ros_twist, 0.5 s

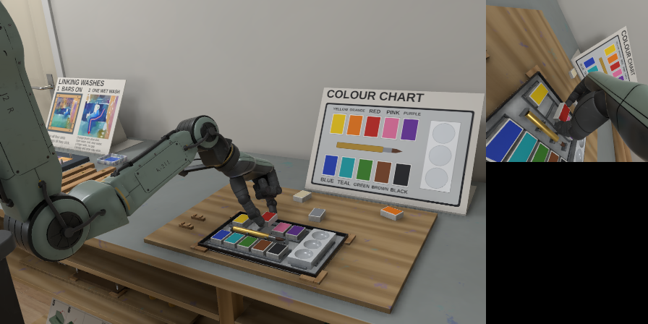R 512 -281 878, -14 -38 -91, 94 -34 0, 24, tips 20 27 149, 20 85 150, 8 54 76, -13 52 68. Camera -428 -471 1348, 91 23 -33, 21 -97 -8

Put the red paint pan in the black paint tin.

twist: {linear: {x: 0.000, y: 0.000, z: -0.027}, angular: {x: 0.00, y: 0.00, z: 0.00}}
gripper: {position: 0.009}
thumb: {thumb_x: 0.000, thumb_y: 0.000, thumb_z: 0.000}
index: {index_x: 0.000, index_y: 0.000, index_z: 0.000}
middle: {middle_x: 0.000, middle_y: 0.000, middle_z: 0.000}
ring: {ring_x: 0.000, ring_y: 0.000, ring_z: 0.000}
